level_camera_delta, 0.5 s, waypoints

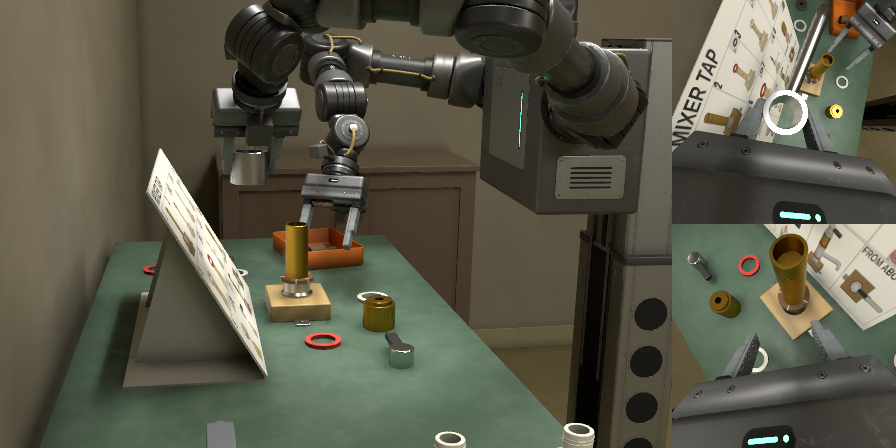R -16 352 1428, -18 79 -59, -95 0 30, 72. L -119 175 1152, -16 79 59, 97 0 25, 51. Base. Camera 1281, 0 22 98, 100 -1 0

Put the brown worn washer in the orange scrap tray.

R455533439500517500500 L500500500500500500490 B500500500
